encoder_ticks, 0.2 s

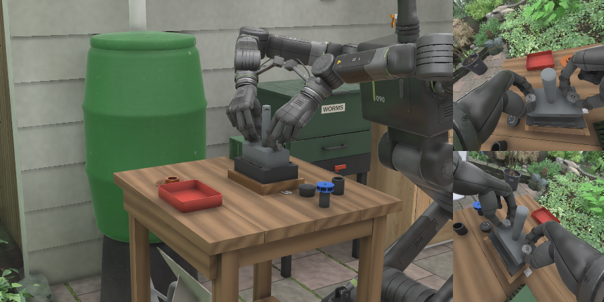R joints 112 41 -102 101 96 -44 35, 532 -51 119, -19 29 -94, 85 53 -1, 18, tips 15 31 124, 23 63 125, 6 64 125, -10 42 56, -22 42 51. L joints 118 30 -106 115 59 -73 121, 531 47 120, 13 -31 -94, -93 -37 -1, 18, tips 15 -30 124, 24 -62 125, 7 -64 126, -10 -42 56, -22 -42 51. Torso joints 181. Base. Camera 1424 1340 519, -48 -84 -26, -87 50 1
3320,2512,893,3199,3140,1548,2448,18,15,31,124,23,63,125,6,64,125,-10,42,56,-22,42,51,3394,2393,837,3359,2719,1215,3427,18,15,-30,124,24,-62,125,7,-64,126,-10,-42,56,-22,-42,51,181,0,0,2048

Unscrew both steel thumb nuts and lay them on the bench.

3238,2481,992,3077,3333,1448,2069,3,15,42,121,23,58,124,6,58,123,-10,43,56,-21,42,51,3398,2312,837,3326,2756,1075,3611,3,16,-44,120,23,-55,123,6,-53,122,-11,-42,56,-21,-42,51,182,0,0,2048
